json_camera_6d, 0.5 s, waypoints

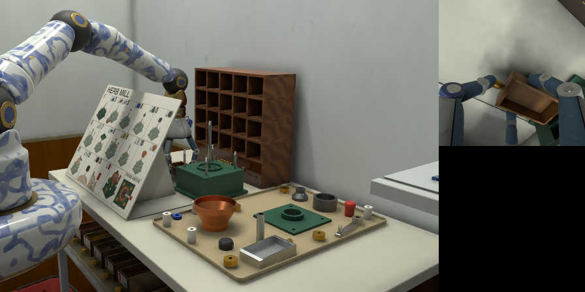R -129 60 1302, -1 98 22, 63 18 -76, 59, tips 0 -36 146, 33 18 146, -34 18 146. Base. Camera 1219, 1 -97 -23
{"arm": {"position": [-0.129, 0.060, 1.302], "rotation": [0.776, -0.132, 0.617, 0.631, 0.179, -0.755], "gripper": 0.059, "thumb": [0.000, -0.036, 0.146], "index": [0.033, 0.018, 0.146], "middle": [-0.034, 0.018, 0.146]}, "base": [0.000, 0.000, 0.000]}

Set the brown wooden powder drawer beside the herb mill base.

{"arm": {"position": [-0.123, 0.068, 1.293], "rotation": [0.776, -0.132, 0.617, 0.631, 0.179, -0.755], "gripper": 0.045, "thumb": [0.000, -0.028, 0.144], "index": [0.018, 0.013, 0.142], "middle": [-0.019, 0.013, 0.142]}, "base": [0.000, 0.000, 0.000]}
